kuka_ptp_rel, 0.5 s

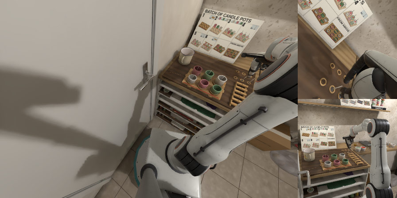R joints 34 19 92 -17 29 -16, 644 -406 85, -2 -27 -96, 92 -38 9, 3, tips 21 49 177, 22 84 179, 9 62 106, -14 57 94, -30 55 85. Torso joints 377. Camera 7 169 578, 50 11 -86, 21 -98 0

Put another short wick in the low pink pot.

PTP_REL {A1 -0.04, A2 0.93, A3 1.07, A4 0.19, A5 -2.30, A6 0.96}
GRIP(3.1)
